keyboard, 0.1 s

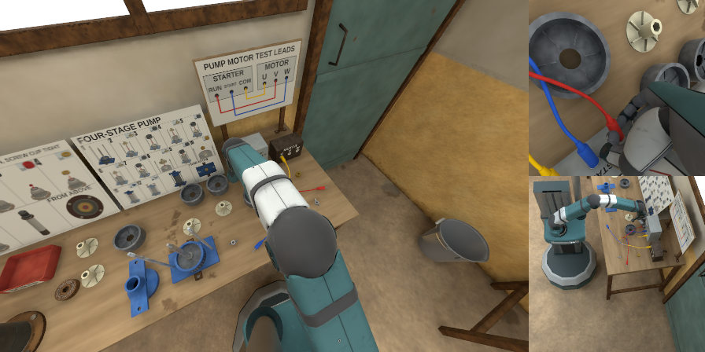R -82 625 434, 36 72 59, -69 64 -35, 1, tips 20 35 106, 18 58 108, 6 45 63. Base. Head 70 56. Camera 668, 0 83 56, 100 0 0

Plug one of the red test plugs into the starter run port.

> w1 x1
